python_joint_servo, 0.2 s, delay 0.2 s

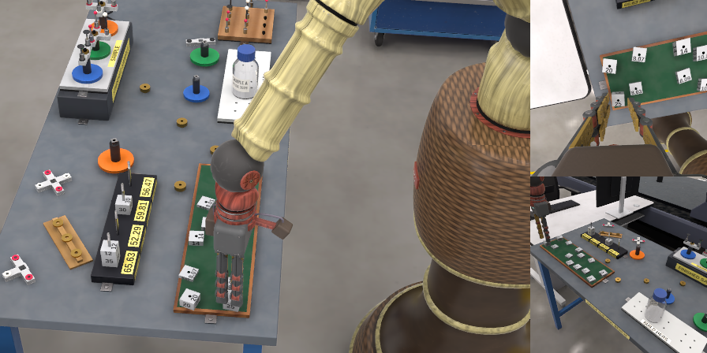R joints -33 39 23 83 0 35 45, 562 350 62, 0 0 -100, -19 -98 0, 37. Torso joints 212. Camera 529 1379 1231, -1 -75 -66, -100 -3 4
arm.servo_j([-0.583, 0.677, 0.395, 1.451, -0.007, 0.610, 0.783])
arm.gripper.move(0.037)
torso.move(0.212)

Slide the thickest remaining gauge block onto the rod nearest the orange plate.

arm.servo_j([-0.581, 0.697, 0.403, 1.442, 0.003, 0.586, 0.772])
